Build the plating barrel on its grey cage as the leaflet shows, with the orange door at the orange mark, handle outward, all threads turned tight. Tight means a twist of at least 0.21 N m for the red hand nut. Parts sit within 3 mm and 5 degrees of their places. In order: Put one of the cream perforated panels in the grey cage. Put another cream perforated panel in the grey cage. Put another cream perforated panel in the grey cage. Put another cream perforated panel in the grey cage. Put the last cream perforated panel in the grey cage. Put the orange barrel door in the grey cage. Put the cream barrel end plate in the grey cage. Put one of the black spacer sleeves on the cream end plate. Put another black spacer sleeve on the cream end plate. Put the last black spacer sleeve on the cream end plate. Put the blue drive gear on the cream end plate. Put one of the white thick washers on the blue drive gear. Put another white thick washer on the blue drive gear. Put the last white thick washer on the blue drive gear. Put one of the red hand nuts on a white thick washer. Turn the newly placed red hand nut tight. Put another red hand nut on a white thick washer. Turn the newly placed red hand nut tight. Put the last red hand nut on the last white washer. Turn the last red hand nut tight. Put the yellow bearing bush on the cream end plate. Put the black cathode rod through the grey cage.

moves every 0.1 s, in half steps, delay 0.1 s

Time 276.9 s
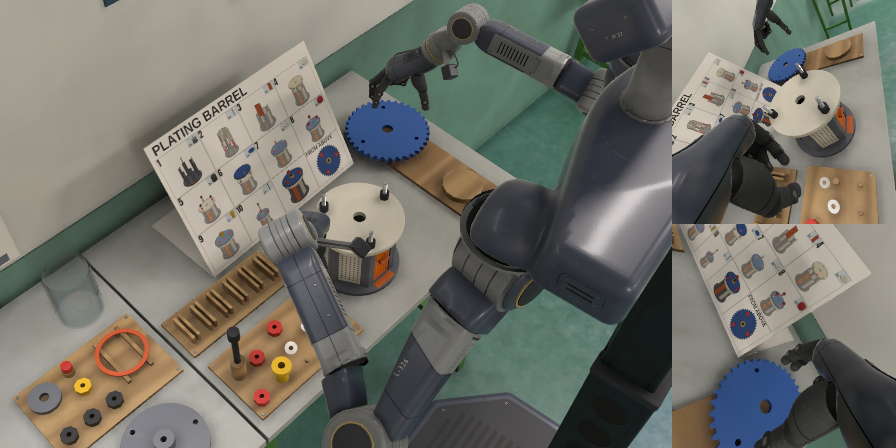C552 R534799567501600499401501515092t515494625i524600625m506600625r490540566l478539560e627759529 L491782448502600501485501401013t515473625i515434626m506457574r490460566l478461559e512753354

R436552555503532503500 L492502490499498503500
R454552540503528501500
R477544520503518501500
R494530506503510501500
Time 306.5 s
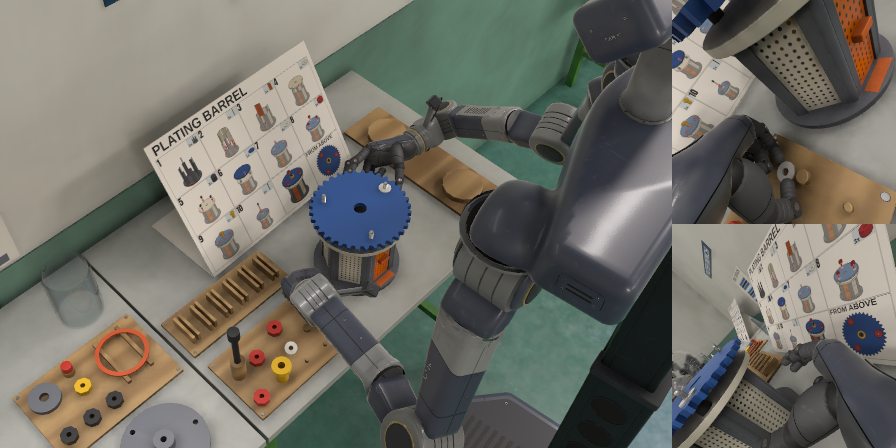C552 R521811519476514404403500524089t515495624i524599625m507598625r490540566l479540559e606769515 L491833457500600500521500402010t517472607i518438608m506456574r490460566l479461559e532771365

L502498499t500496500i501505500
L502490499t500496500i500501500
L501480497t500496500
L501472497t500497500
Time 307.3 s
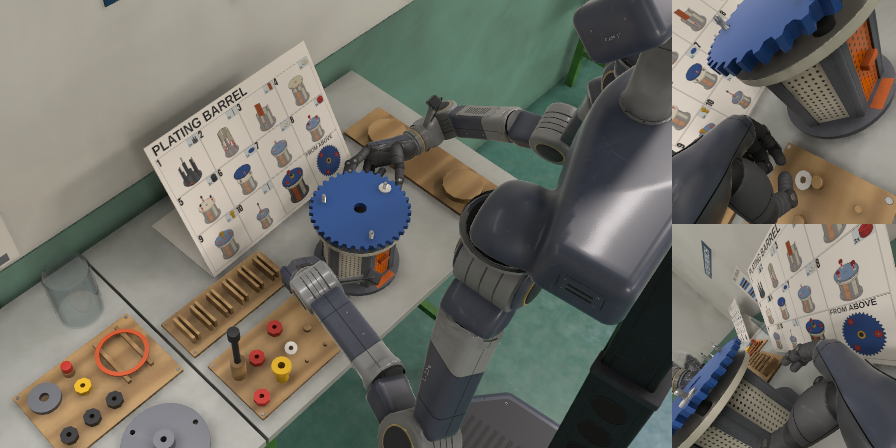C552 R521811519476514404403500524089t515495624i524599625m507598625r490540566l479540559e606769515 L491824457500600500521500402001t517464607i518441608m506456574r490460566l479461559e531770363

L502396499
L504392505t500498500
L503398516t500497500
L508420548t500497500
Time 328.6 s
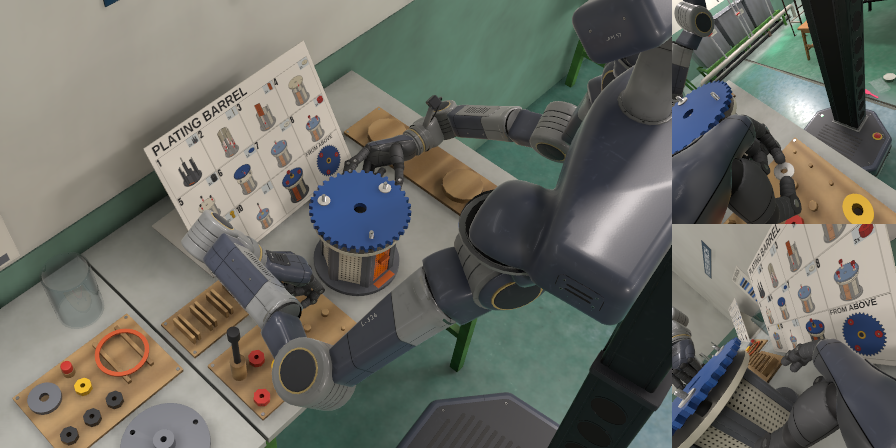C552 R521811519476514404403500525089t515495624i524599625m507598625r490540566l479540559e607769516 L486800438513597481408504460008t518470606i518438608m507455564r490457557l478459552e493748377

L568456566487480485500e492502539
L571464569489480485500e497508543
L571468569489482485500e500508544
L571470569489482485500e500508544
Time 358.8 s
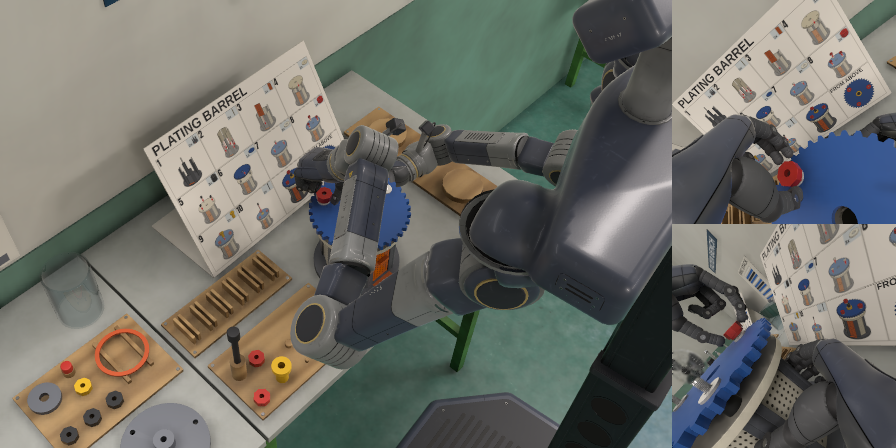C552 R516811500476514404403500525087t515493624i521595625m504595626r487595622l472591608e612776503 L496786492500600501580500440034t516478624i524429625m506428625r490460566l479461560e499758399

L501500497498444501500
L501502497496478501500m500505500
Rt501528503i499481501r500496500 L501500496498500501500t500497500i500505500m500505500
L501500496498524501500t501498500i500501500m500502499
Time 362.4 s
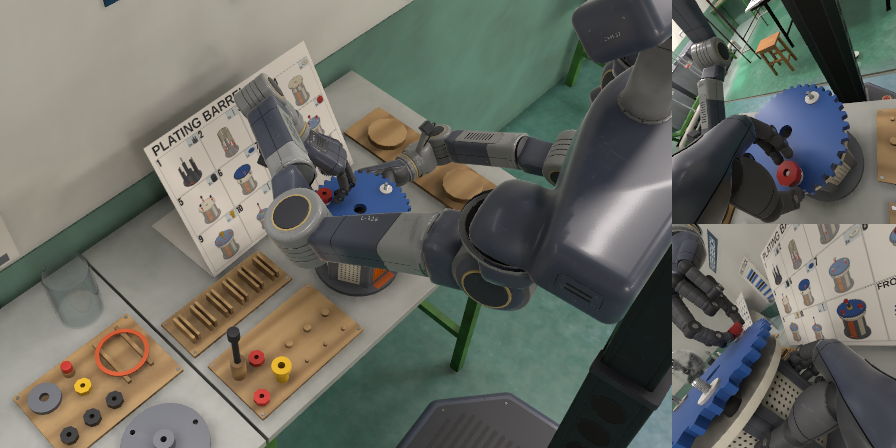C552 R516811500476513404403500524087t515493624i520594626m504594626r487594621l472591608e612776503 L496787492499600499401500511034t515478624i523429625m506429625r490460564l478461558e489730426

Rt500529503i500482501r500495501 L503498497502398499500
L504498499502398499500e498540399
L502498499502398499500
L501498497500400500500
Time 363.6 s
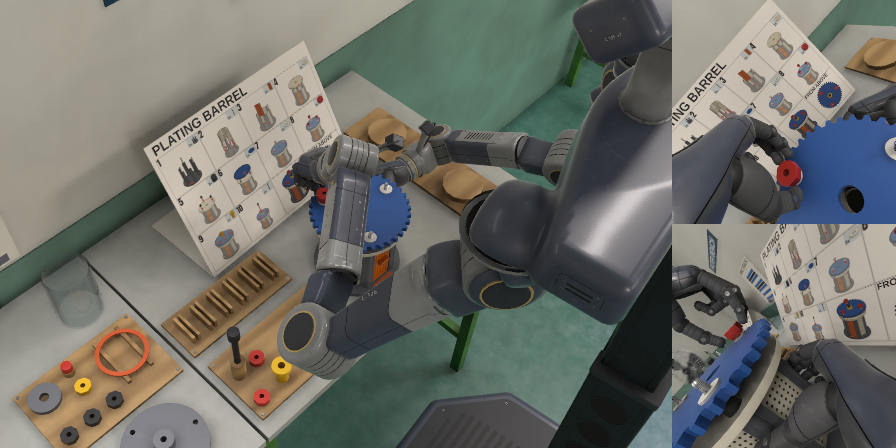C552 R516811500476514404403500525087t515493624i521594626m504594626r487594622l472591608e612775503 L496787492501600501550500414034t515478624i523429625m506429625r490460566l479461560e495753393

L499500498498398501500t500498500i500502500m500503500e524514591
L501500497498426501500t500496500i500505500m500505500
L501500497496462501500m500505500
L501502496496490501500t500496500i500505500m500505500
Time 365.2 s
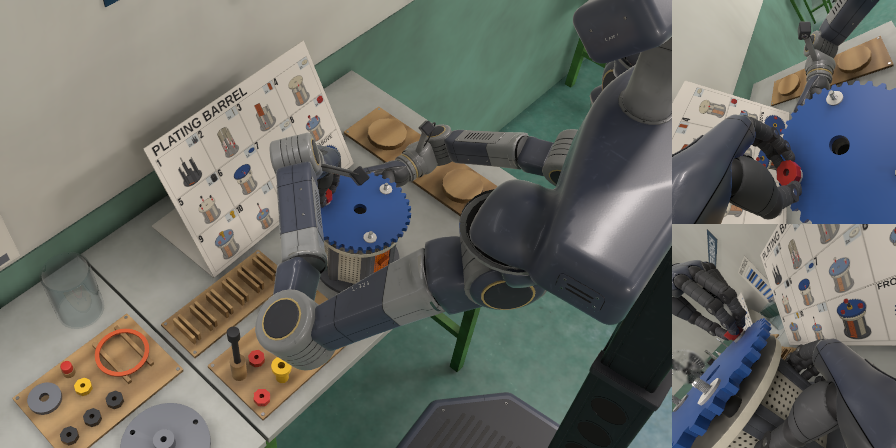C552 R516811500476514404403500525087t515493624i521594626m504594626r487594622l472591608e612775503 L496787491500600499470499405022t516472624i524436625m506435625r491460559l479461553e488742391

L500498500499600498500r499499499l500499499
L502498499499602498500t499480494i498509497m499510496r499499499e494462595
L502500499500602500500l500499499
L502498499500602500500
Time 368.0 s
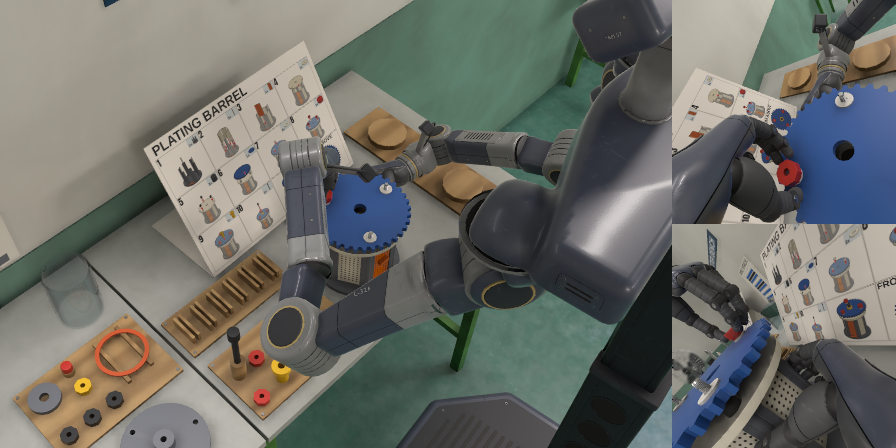C552 R516811500476513404403500525087t515493624i521594626m504594626r488594621l472591608e612775503 L496787492500600500490500401035t515478624i524429625m506428625r490460566l479461560e490745390

Rt501529502r500495501 L502500499500408500500
L502500499500404500500
L502500499498400501500e527534563
L502500499498398501500
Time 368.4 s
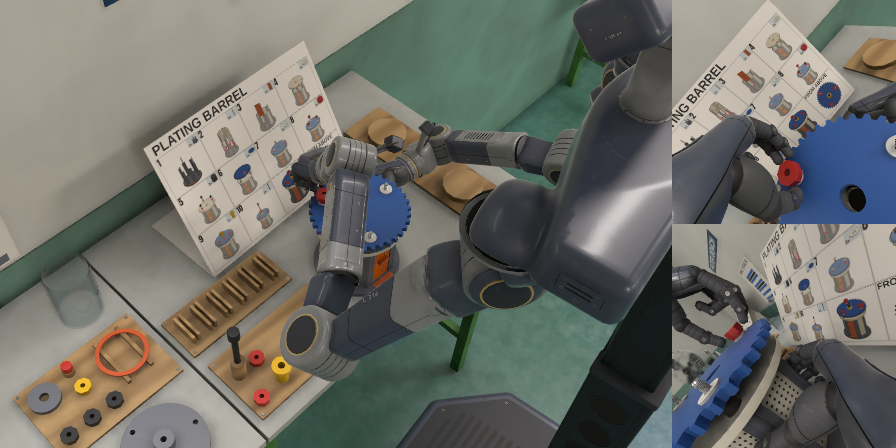C552 R516811500476514404403500525087t515493624i521594626m504594626r487594622l472591608e612775503 L496787492501600501557500418035t515478624i524429625m506428625r490460566l479461560e496754392

Rr500496500 L500500500498400501500t500498500i500502500m500503500e521512590
L501502497498428501500t500495500i500505500m500505500
L503500497497464503500m500505500
L503500495496490501500t500496500i500505500m500505500
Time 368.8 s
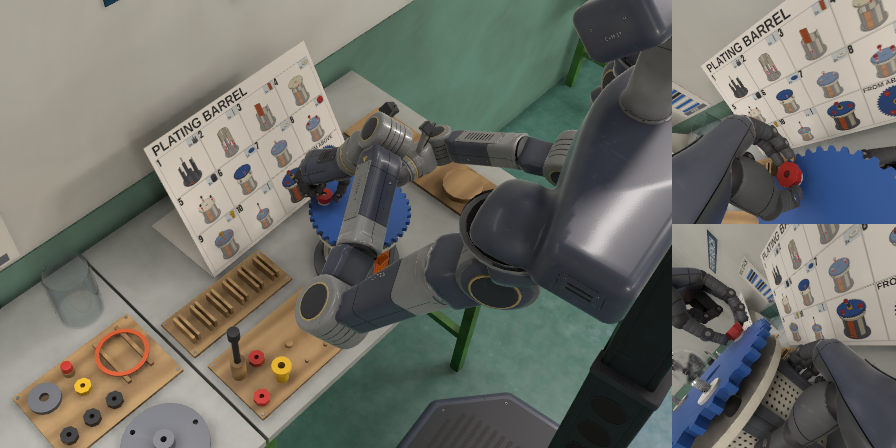C552 R516811500476513404403500525087t515493624i521594626m504594626r487594622l472591608e612776503 L496787492500600501594500465029t515475624i524432625m506432626r490460566l479461560e501758408

L501500496498508501500t500496500i500505500m500502500
L501502497498542501500t500498500i499501500m500502499
L501502497498576501500t501487496i499505498m500507497r500500498l500500498e480492433
L501500496500594500500t501477492i498510496m500511495r500500497l501500497
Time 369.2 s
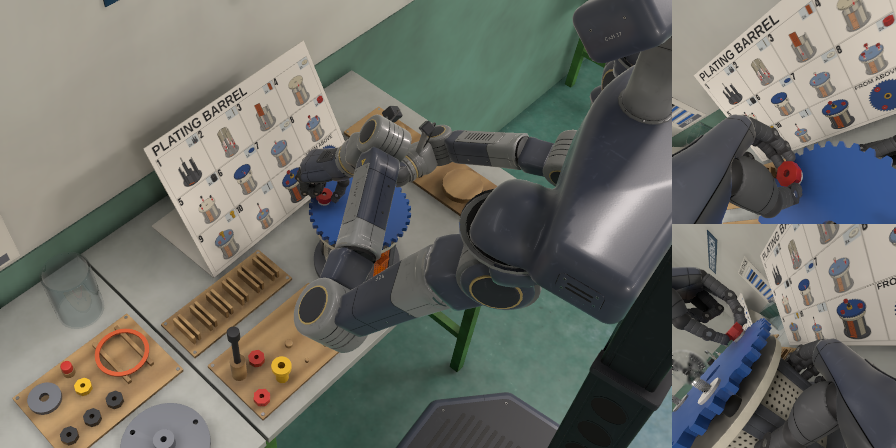C552 R516811500475513404403500525087t515493624i521594626m504594626r487594621l472591608e612776503 L496787492500600500585500448024t516474625i524435626m506434625r490460566l479461560e500758406

L501498496499600498500t501474491i498511496m500512495e471472425
L501498497500598500500t500474491i498512496m499513495r500500497l501499497
L501498497502596499500i498513496r500500497
L499498498502594499500i499512497l500500498
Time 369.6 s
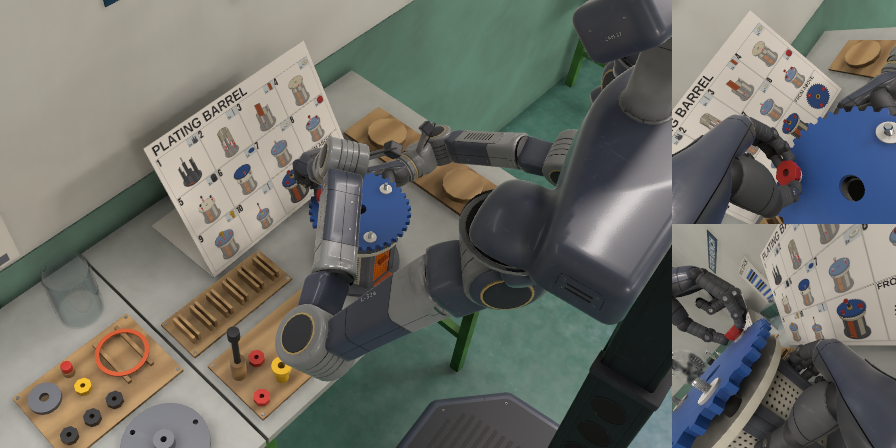C552 R516811500475513404403500525087t515493624i521594626m504594626r487594621l472591608e612775503 L496787492499600499529499404021t517471624i523436625m506435625r490460562l479460556e495752392

L499498498502592499500t500476492i499511497r500500497l500500498
L499498498502592499500t499477492m500512496l500500498
L499498498499594498500t499479493i499510497m500511496r500499497l500499498
L499498498499596498500t498481494i499508498m500510497l500499498
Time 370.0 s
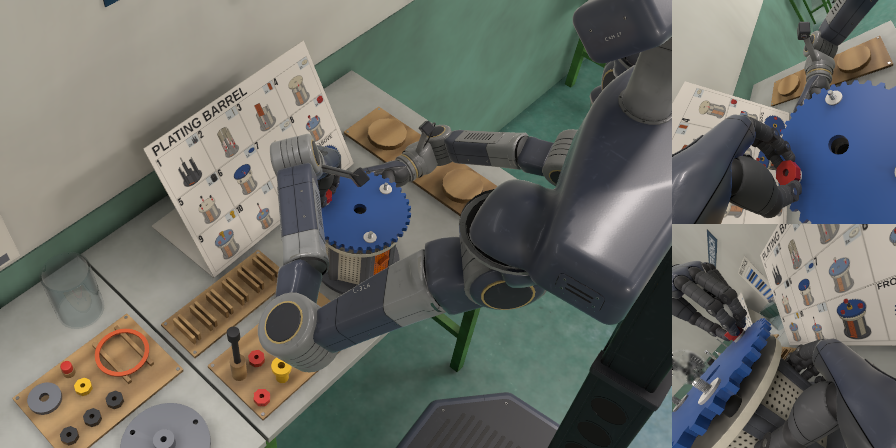C552 R516811500476513404403500525087t515493624i521594626m504595626r487594621l472591608e612775503 L496787491499600500461499408021t517471624i524436625m505435625r490460559l479460554e489744391

L500498500502598499500t498483495r500499498
L500498500502600499500i498507498m500509497l500499498e492462591
L500498500500600500500t498484495r499499499
L500498500500600500500t498485495
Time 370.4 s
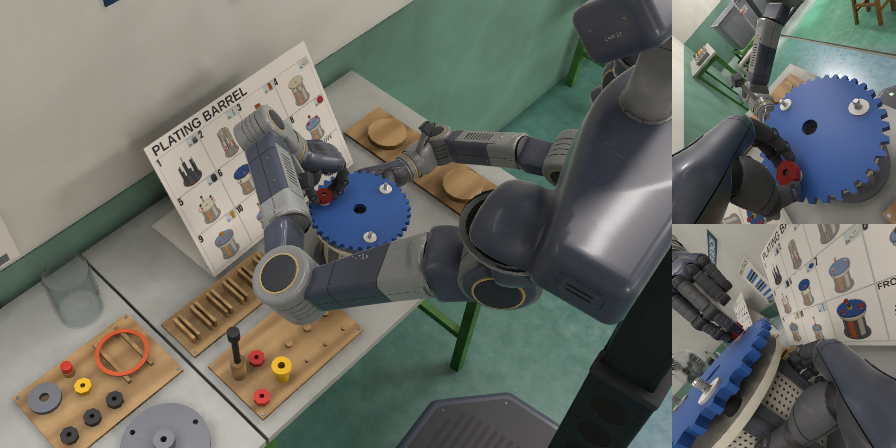C552 R516811500476514404403500525087t515493624i521594626m504595626r487594621l472591608e612775503 L496787491500600500414500449022t516472624i524436625m505435625r490459557l479459552e486738406

L503498501500600500500i499507498m501508497r499499499
L503498501500600500500r500498499e531450612
L502498499500600500500t498483495i499508498m500509497
L502498499500584500500t499490498i500504499m500505499r500499500
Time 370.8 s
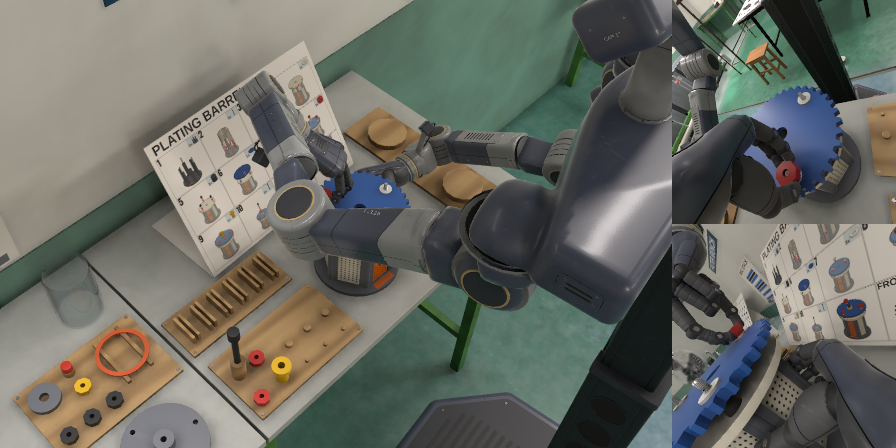C552 R516811500476513404403500525087t515493624i521594626m504595626r487594621l472591608e612775503 L495787491500600501405500530022t515472624i524436625m507434625r490457556l478458551e490728428

L504498501498552501500t501499500i499500500m499501500r500501500
L504498499498524501500t501501500i500498500m500499500
Lt500502500i500497500m500497500r500501500
Lt499503500i500496500m500496500
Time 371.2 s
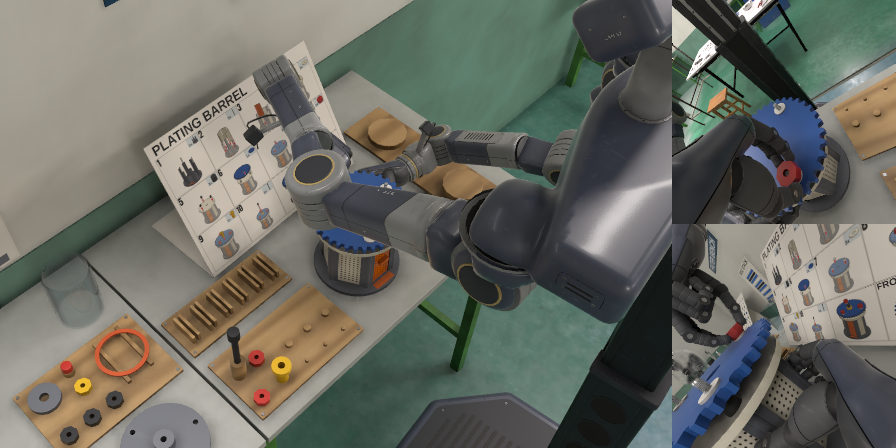C552 R516811500475513404403500525087t515493624i521594626m504595626r487594621l472591608e612775503 L495787492500600500420500559024t517473624i523435625m506434626r490458556l478458551e496725439

Lt499505500i500495500m500495500r500501502l500501501
Lt499504500r500501504l501503503
Lt499502500l500502505
L503498497500492500500i500499500r500501507
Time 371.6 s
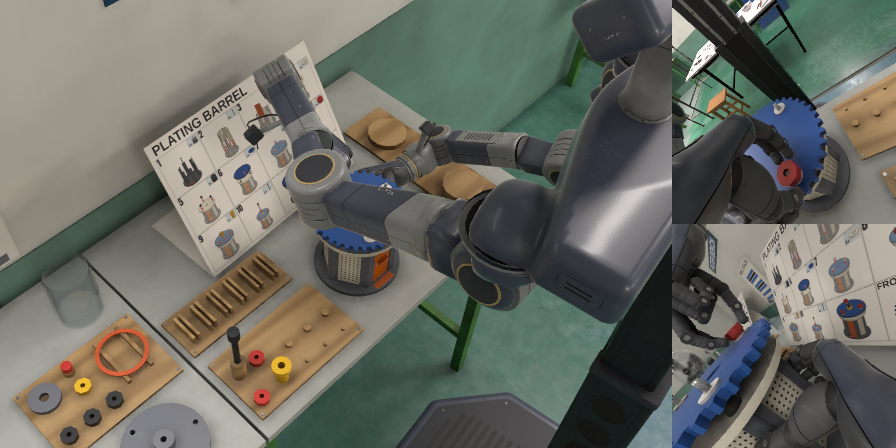C552 R516811500476513404403500525087t515493624i521594626m504595626r487594621l472591608e612775503 L496787492500600500420500560035t516478624i524429625m506428626r490459559l479461553e496724440

L503498497501458502500r500501505l500500502
L501500497501422502500r500501504l500499503e465522434
L501498496502404499500r500500502
L503498495502400499500r500500502l500499503
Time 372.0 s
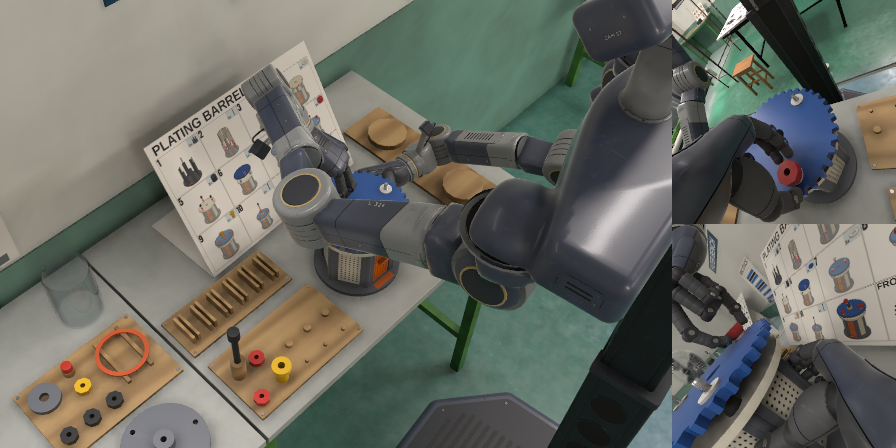C552 R516811500476513404403500525087t515493624i521594626m504595626r487594621l472591608e612775503 L496788492499600500403499524035t515478624i524429625m506428626r490460565l478461557e492727432

L503498497502398499500e474540397
L502498499502398499500l501500501
L501498497501400497500l501501501
L503498497502400499500e503534408
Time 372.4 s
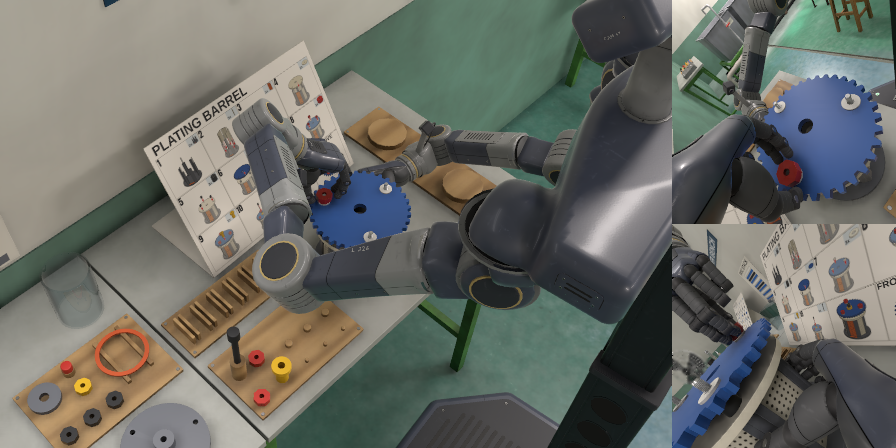C552 R516811500476513404403500525087t515493624i521594626m504595626r487594621l472591608e612775503 L496787492499600500413499451035t515478624i524429625m506428626r490460566l478460559e486736410

L504498499500402500500
L504498499500406500500
L502500499502408499500
L504500499502412499500
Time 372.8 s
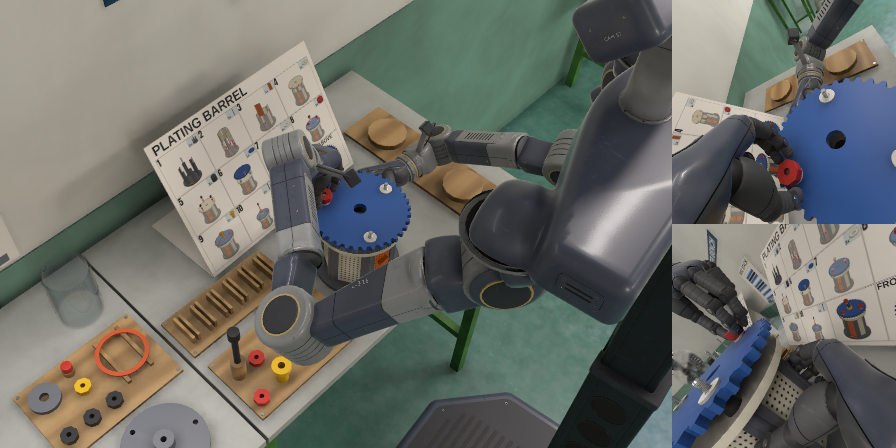C552 R516811500476513404403500525087t515493624i521594626m504595626r487594621l472591608e612775503 L496787491500600499468499405035t515478624i524429625m506428626r490460566l479461560e488742392

L504498499500412500500
L502498499500410500500
L501500502500406500500e523536532
L500500500498404501500
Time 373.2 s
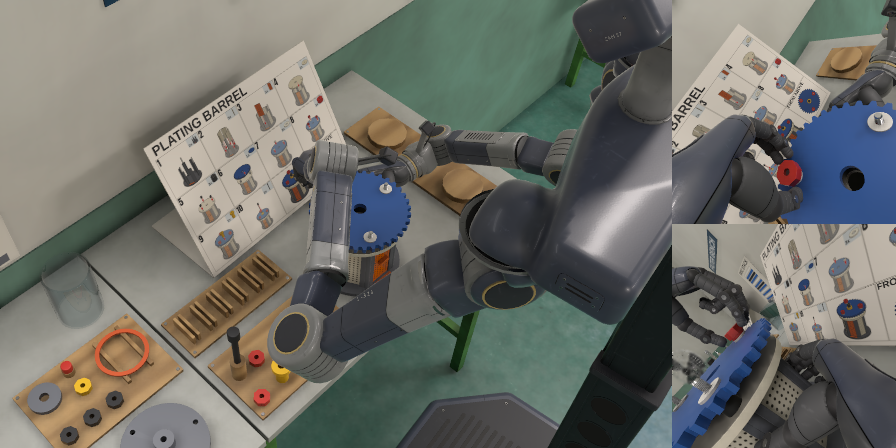C552 R516811500476513404403500525087t515493624i521594626m504595626r487594621l472591608e612775503 L496787492500600500525500403035t515478624i524429625m506428626r490460566l479461560e492749389

L500500500499400503500
L502500499499398503500e525520587
L501500497498416501500t500495500i500505500m500506500
L501500497498450501500
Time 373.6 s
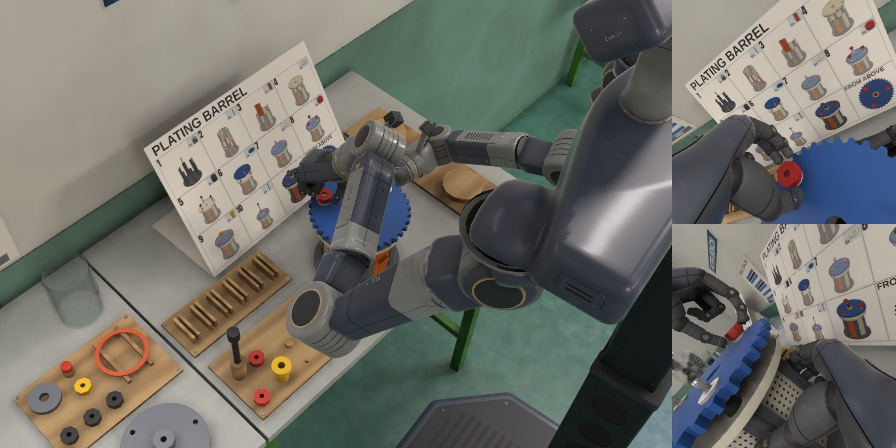C552 R516811500476513404403500525087t515493624i521594626m504595626r487594621l472591608e612775503 L496787492500600501588500452035t515478624i524429625m506428626r490460566l479461560e498755403

L501500497498480501500t500495500i500505500m500506500
L501500496498500501500t500496500i500505500m500505499
L501500496498528501500t501492498i500504499m500505498r500500499l500500499
L501500497500564500500t502481494i499508497m500510496r500500497l500500497e479490444
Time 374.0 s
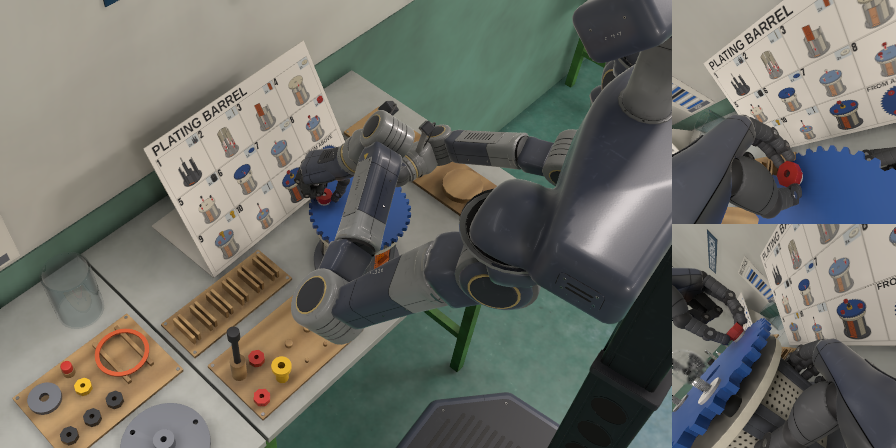C552 R516811500476513404403500525087t515493624i521594626m504595626r487594621l472591608e612775503 L496787492500600500593500462025t515474625i524435626m506434626r490460566l479461560e499756409

L503500497500588500500t502473490i498511496m499513494
L501500496500598500500r500500497l501500497e473474425
L501498497500598500500t500474491i498512497m500514495r500500497l501499498
L501498497502596499500m500514495r500500497l501499498
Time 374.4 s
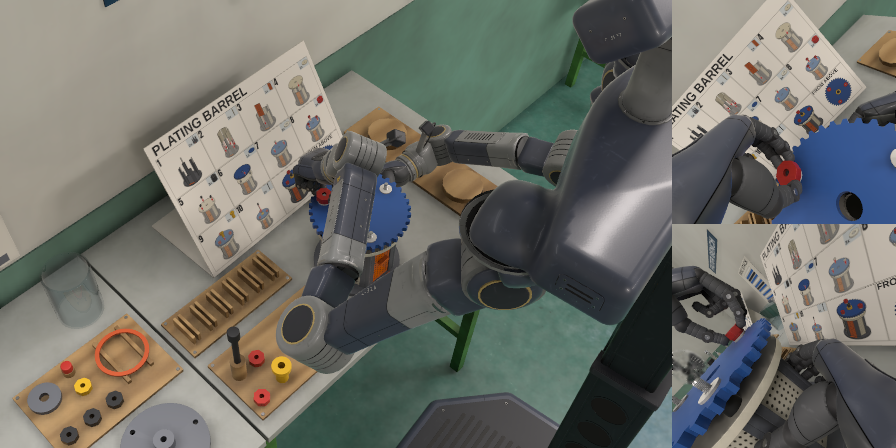C552 R516811500475514404403500525087t515493624i521594626m504595626r487594621l472591608e612776503 L496787492500600499551499414021t518471624i523436625m505435625r490460563l479461556e495752395

L501498497502594499500t498475491i499512496m500513495r500500497l500500498
L501500497500592500500t498477492i499511496m500512495r500500497l500500498
Rm500492500r501495501 L499500498499590498500t498480493i499509497m500511495l500500498
L499498498499592498500t498482494i499508498m500510496r500499498l500499498
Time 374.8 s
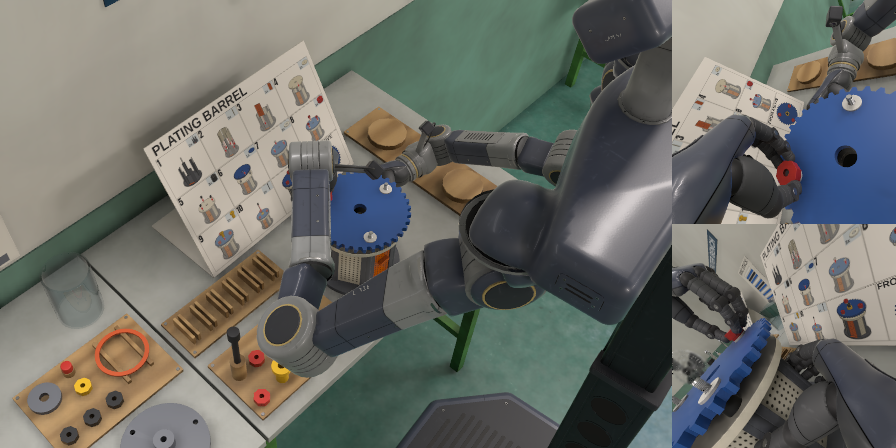C552 R516811500476513404403500525087t515493624i521594626m504595626r487594621l472591608e612776503 L496787491499600499484499401021t517471624i524436625m506435625r490460559l479460554e488743389

L499498498502594499500i499507498r500499498l500499498
L500498500502596499500t497483495
L500498500500598500500r499499499l500499499e494468589
L502498499499600498500
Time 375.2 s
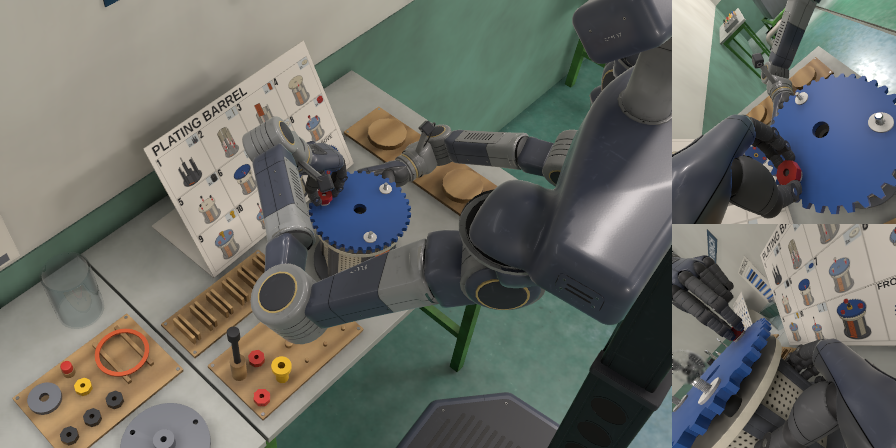C552 R516811500476514404403500525087t515493624i521594626m504595626r488594622l472591608e612776503 L496787491499600500430500429021t517471624i524436625m506434625r491459557l479459552e486739399

L502498499499600498500
L502498499500598500500r500498499e516454611
L502498499500598500500
L503498501500600500500
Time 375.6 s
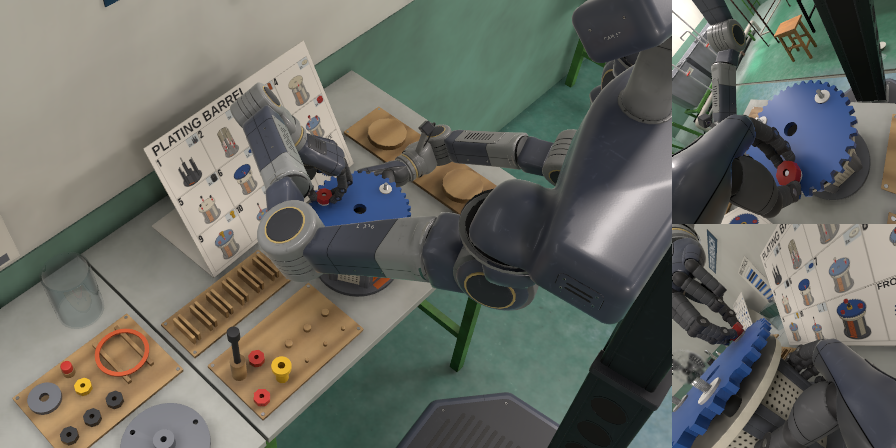C552 R516811500476514404403500525087t515493624i521594626m504595626r488594622l472591608e612775503 L496788491500600500400500495022t516472624i524436625m506434625r490459557l478458551e487731420

L503498501498594501500t498486496i499506498m500508497
L504498499498564501500t499495499i500502499m500503499
L504498499500532500500t500501500i500499500m500499500r500501500
L504498499500512500500t500502500i500498500m500498500
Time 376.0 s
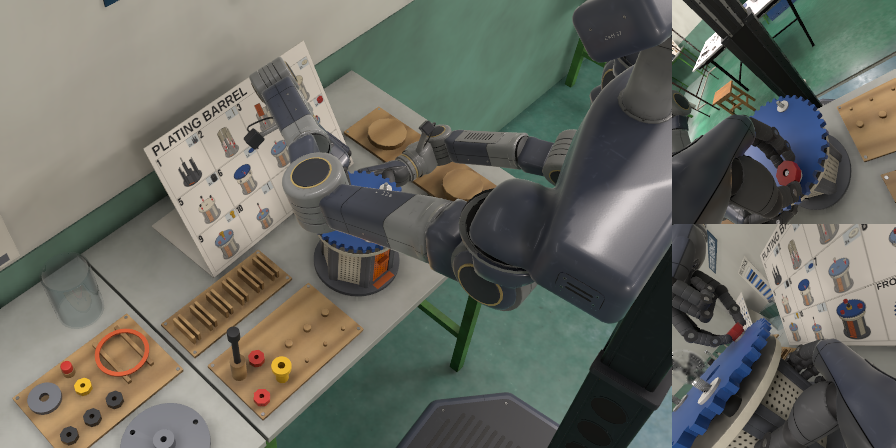C552 R516811500476513404403500525087t515493624i521594626m504595626r488594622l472591608e612775503 L495788492500600500417500556023t516472624i524435625m506434625r490457556l478458551e495725438

Lt499503500i500497500m500497500
Lt499504500i500496500m500496500
Lt499504500i500495500r500500503l501502502
Lr500501504l501503503
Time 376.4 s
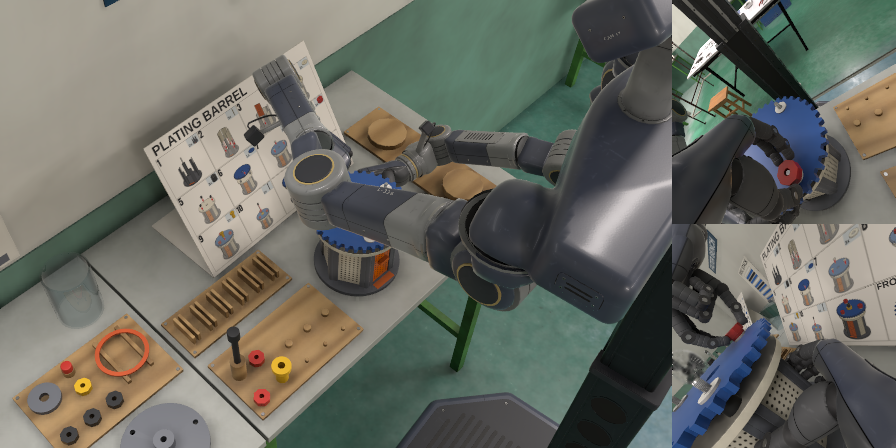C552 R516811500476513404403500525087t515493624i521594626m504595626r488594622l472591608e612775503 L496788492500600500419500559030t516476624i524431625m506430625r490458556l478458551e495724439

L501498496500474500500r500501508l500502505
L501498496500436500500r500501506e470514449
L501500496500410500500l500500502
L503500495500402500500r500500502l501500502e460532406
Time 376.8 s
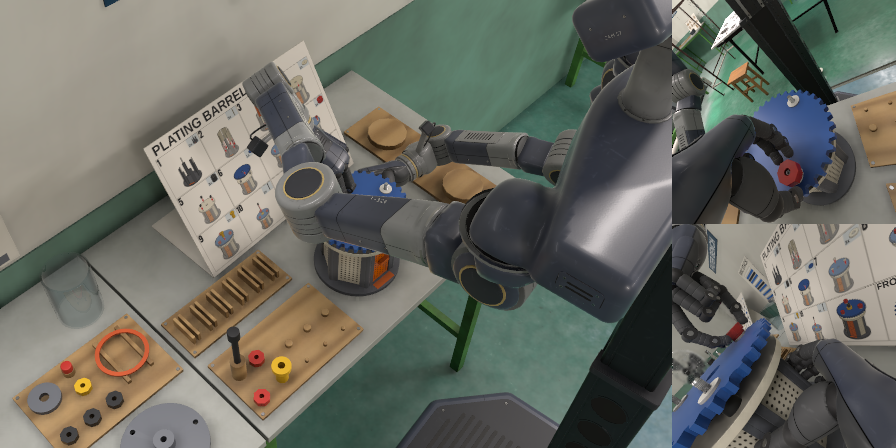C552 R516811500476513404403500525087t515493624i521594626m504595626r488594622l472591608e612775503 L496787492500600500405500531035t516478624i524428625m506429626r490460564l478461556e492726434

L503498497502402499500r500500502
Ri499481501r500496500 L503498497502402499500m501500500l500500502
L501498497502402499500l500500502e489536398
L502498499502402499500
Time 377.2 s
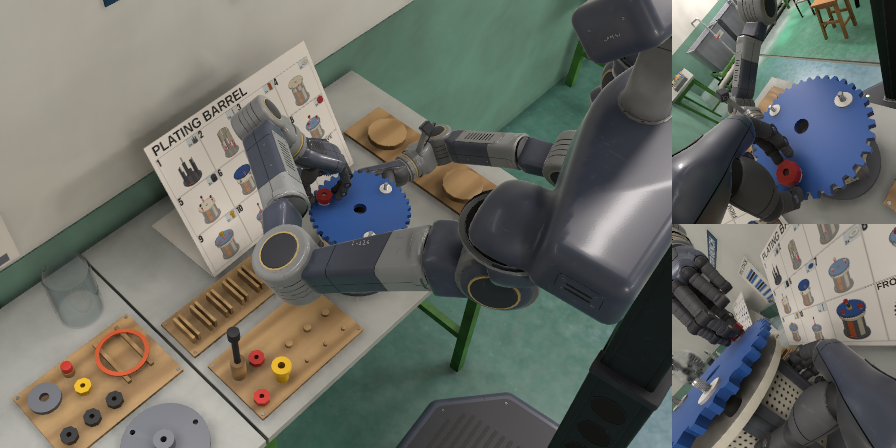C552 R516811500475514404403500525087t515493624i520594626m504595626r488594622l472591608e612776503 L496788492500600500409499459035t516478624i524428625m506429626r490460566l479461558e486734412

L504498499500402500500
L504498499500404500500e506518429
L504498499502408499500e515528444
L504498499502410499500e526540464
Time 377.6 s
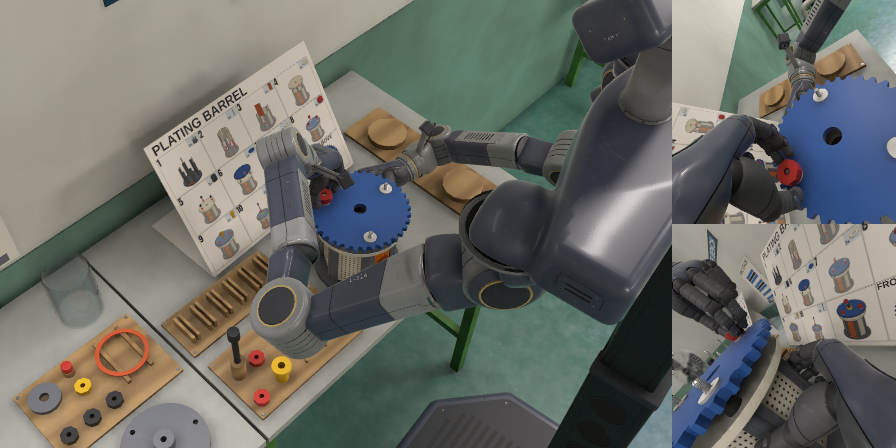C552 R516811500476514404403500525087t515493624i520594626m504595626r487594622l472591608e612776503 L496788491499600499460499409035t516478624i524428625m507429626r490460566l479461559e486739394

L504498499500410500500
L502500499500412500500
L502500499500410500500
L502500499498406501500
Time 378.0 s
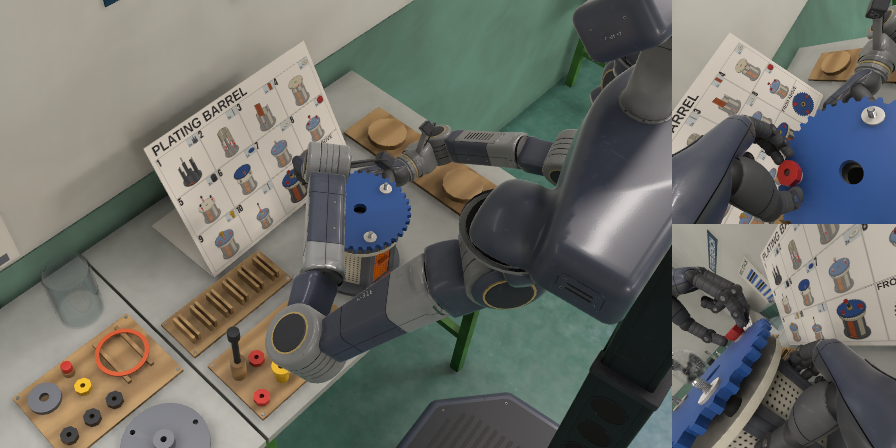C552 R516811500476513404403500525087t515493624i520594626m504595626r487594622l472591608e612775503 L496787492500600500525500403035t516478624i524428625m507429626r490460566l479461559e491747389

L502500499498402501500
L502500499498402501500e524526578
L501500497498410501500t499495500i499504501m500506500
L501500497499440503500i499509501
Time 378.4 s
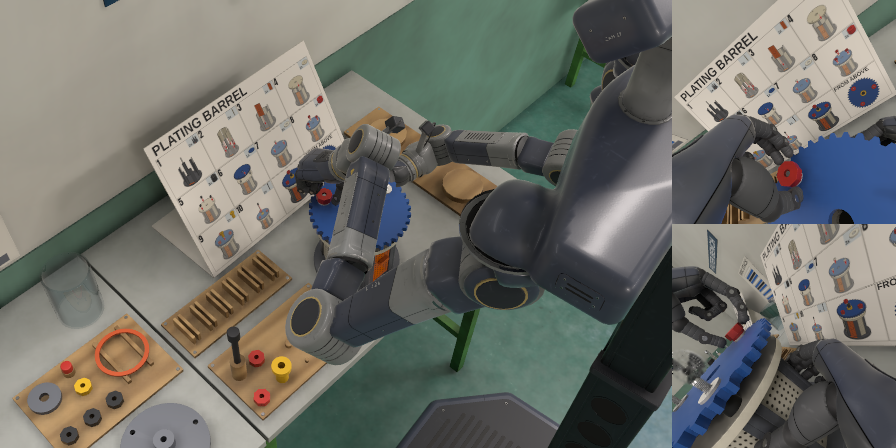C552 R516811500476513404403500525087t515493624i520594626m504595626r487594622l472591608e612775503 L496787492501600501582500443034t516478624i524428625m507429626r490460566l479461559e498756400

L501502497496472501500i500504500m500506500
L501502496496496501500t500496500i500506499m500501499
L501502496498518501500t501493499m499505498r500500499
L501502496500556500500t502482495i499509498m499510496r500500497l500500498e483490449
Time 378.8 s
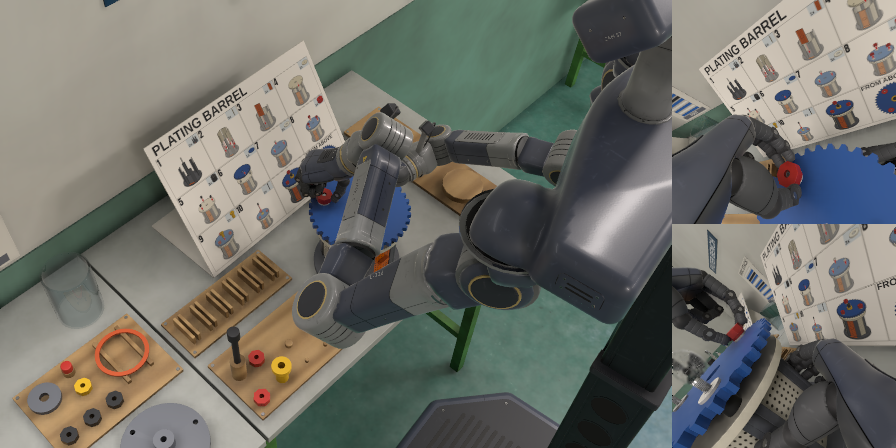C552 R516811500476513404403500525087t515493624i520594626m504595626r487594622l472591608e612776503 L496787492500600500592500460026t515474624i524434625m507433626r490460566l479461559e500757408

L501502496500590500500t503473490i498513496m499515494l501500497
L501500496500604500500r500500497e470470422
L501500496500606500500t500475491i498513496r500500497l501499497
L501500497500600500500t499476492i498512496m500513495r500500497
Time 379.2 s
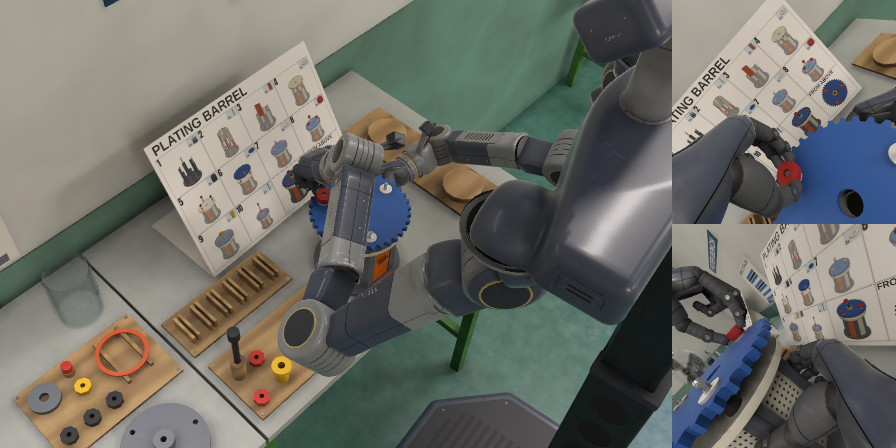C552 R516811500475513404403500525087t515493624i520595626m504595626r487594622l472591608e612775503 L496787492500600500547500411021t518471624i524436625m506435625r490460563l479461557e495753394

L501500497500592500500t498479493m500512496r500500497l500500498
L501500497499590498500t498480493i498510497m500511496r500500497l500500498
L499500498499590498500t498482494i498509497l500500498
L499500498502592499500t498483495i499508498m500510497r500499497l500499498
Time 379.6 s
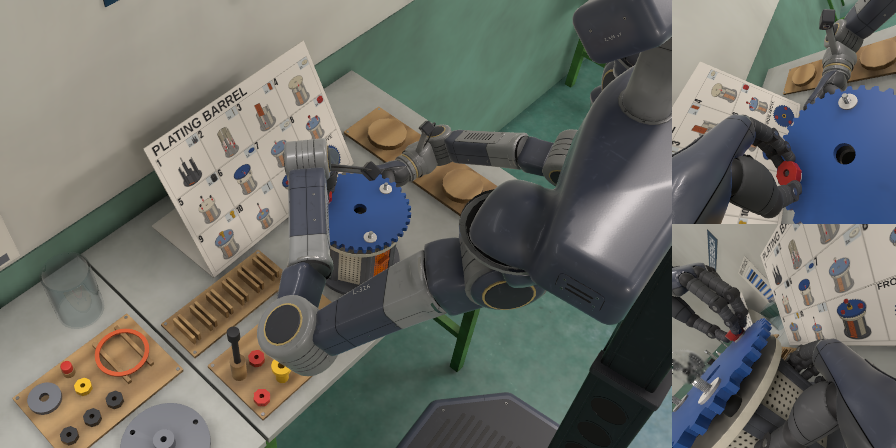C552 R516811500476513404403500525087t515493624i520595626m504595626r487594622l472591608e612775503 L496787492500600499479499402021t517471624i524437625m506435625r491460559l479460554e489744389

L499500498502596499500t497484495l500499498
L499500498500602500500
L500500500500606500500m499509497r499499499l500499499e493462599
L500500500499608498500
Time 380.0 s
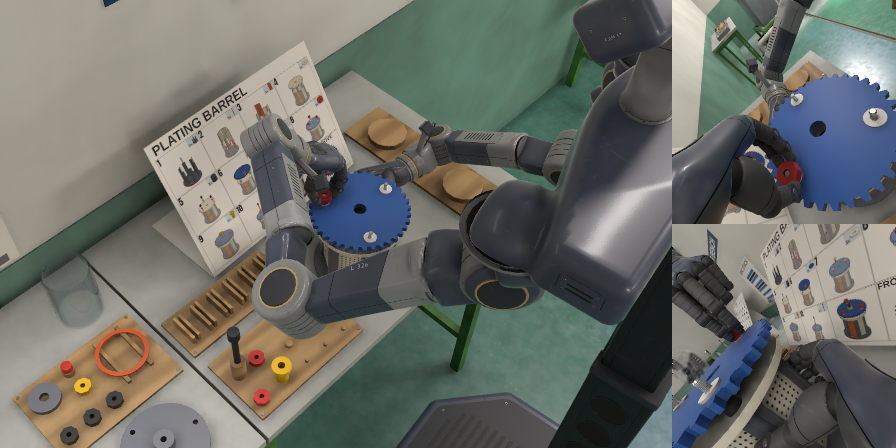C552 R516811500476514404403500525087t515493624i520595626m504595626r487594622l472591608e612775503 L496788491499600500419499442021t516472624i524437625m507434625r491459557l479459551e486739401

L500500500499608498500t497485496i498507498r499499499
L502500499500608500500m500510497r500498499e527452620
Rt500529503i500481501r500495501 L502500499500608500500t497484495
L503498501500596500500t498489497i499505498m500506498r500499500
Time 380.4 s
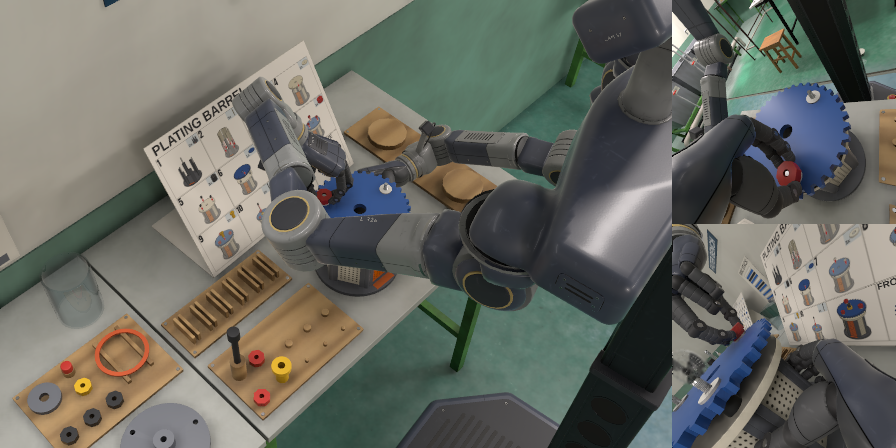C552 R516811500476513404403500525087t515493624i520595626m504595626r487594622l472591608e612776503 L496788491500600501402500518021t516472624i524436625m506435625r490457556l478459551e488730424

L503498501498562501500t499497500i500501500m500501500r500501500
L504498499498530501500t499501500i500499500m500498500
L503498497t497503500i500498500m500497500
Lt497504500i500497500m500496500
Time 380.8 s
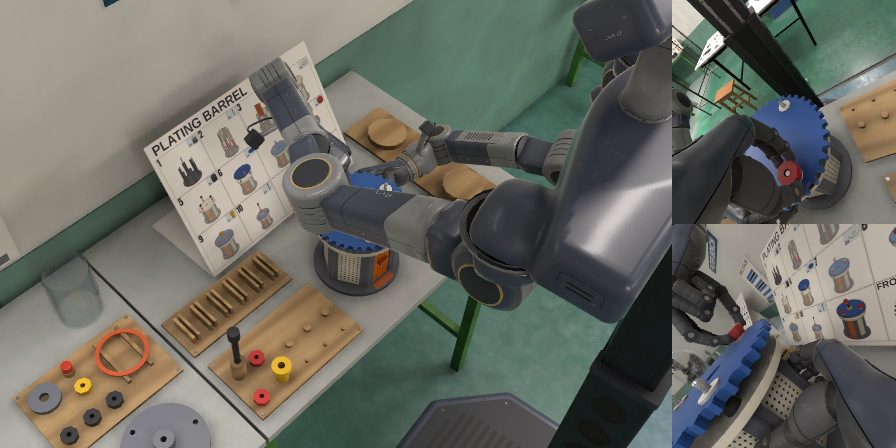C552 R516811500476513404403500525087t515493624i521594626m504594626r487594622l472591608e612775503 L496788492500600500416500554024t519473625i524435626m506434626r490458556l478459551e495725438

Lt498505500i500494500m500495500r500501501l500500501
Lt498504500r500500503l500500503
Lt499502500r500501504l500501503
Lt499500500r500501507l501502505
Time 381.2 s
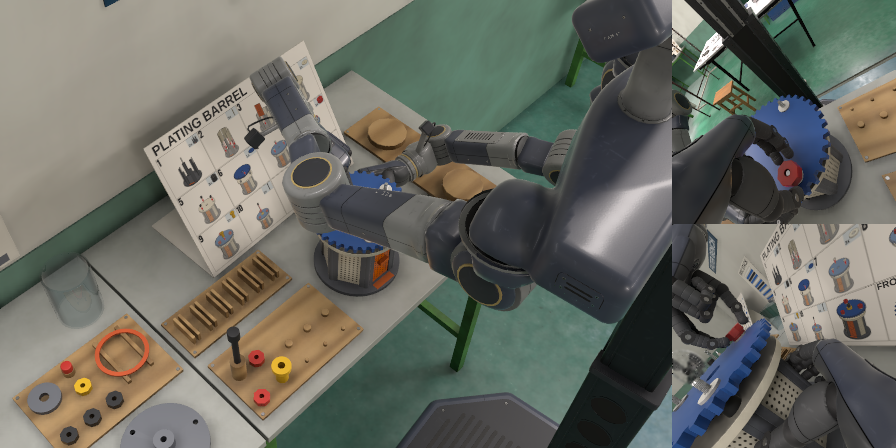C552 R516811500476513404403500525087t515493624i521594626m504594626r487594622l472591608e612775503 L496788492500600500416500554035t516478624i524429626m506429626r490458558l478459553e495725438

L501500497501470502500l500501503
L501500497501430502500r500501504l500500503e468518441
Rt499528503r501496500 L500500494502408499500r500500502l500500502
L500498494502402499500r500500502
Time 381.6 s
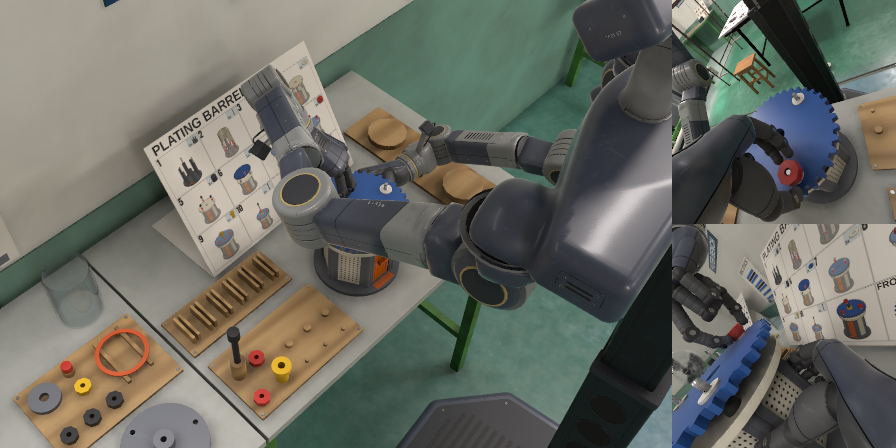C552 R516811500476513404403500525087t515493624i521594626m504594626r487594622l472591608e612775503 L496788492499600500403499523035t515478624i524428626m506428626r490460564l478460557e491727432

L501498496502400499500e474538397
L503498497502400499500l500500501
L504498499501400497500e492534401
L504498499502400499500
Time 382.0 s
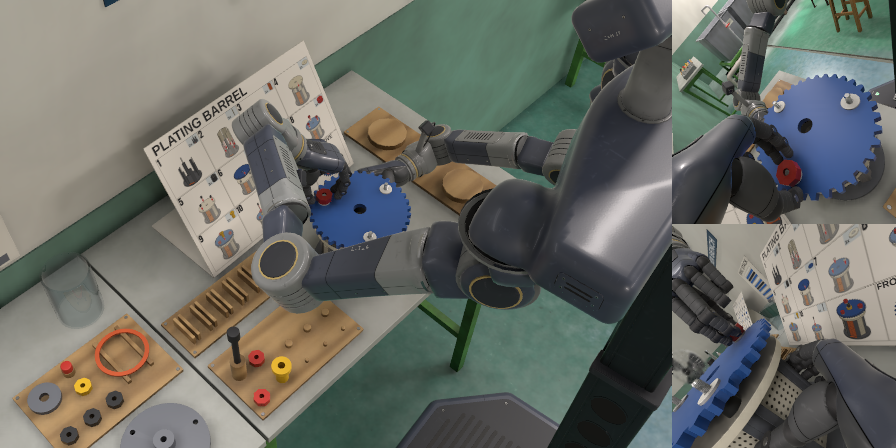C552 R516811500476513404403500525087t515493624i521594626m504594626r488594622l472591608e612775503 L496788492499600500413499451035t515478624i524428626m506428626r490460566l478460559e486735410

L501498497500402500500l501501501
L504498499500406500500t500499500i500502500m500501500
L504498499502428499500t500490500i500510500m500510500
L504498499502460499500t500496499i500503499m500502499
